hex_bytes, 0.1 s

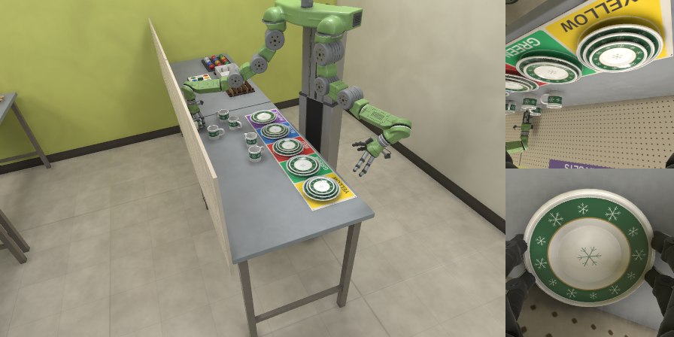R -463 1072 1924, 0 100 0, 75 0 -67, 106, tips 18 -62 148, 18 60 147, -18 60 147, -18 -61 147. L 417 945 1239, -65 74 14, -22 0 -98, 126, tips 19 101 127, 18 -102 129, -18 -102 128, -18 102 129. Base. Camera 1919, -4 61 79, 100 7 0

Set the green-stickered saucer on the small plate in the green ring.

8008007DE800800800473800800800800800800800800800800800800800800800800800800000800800800800800800800800800800800800800800800
